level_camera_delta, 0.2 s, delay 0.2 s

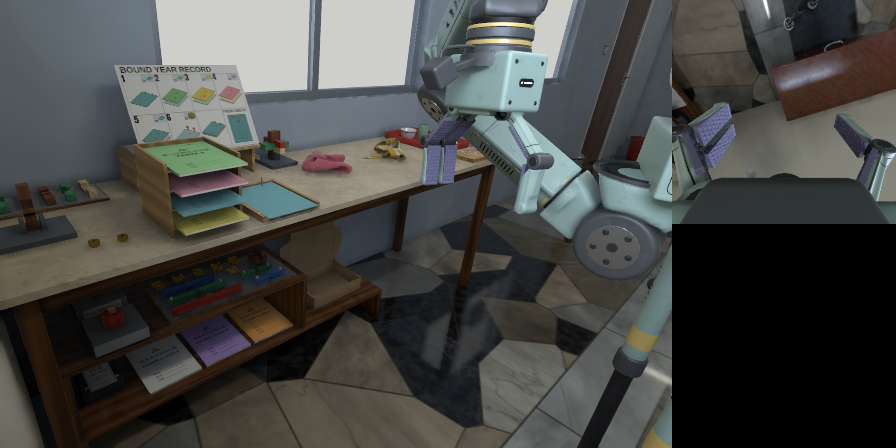R 165 157 431, 2 99 -12, 43 -12 -89, 120. Base. Camera 521, 3 42 91, 100 -6 0

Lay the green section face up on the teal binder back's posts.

R447501483463512491500 B500500500
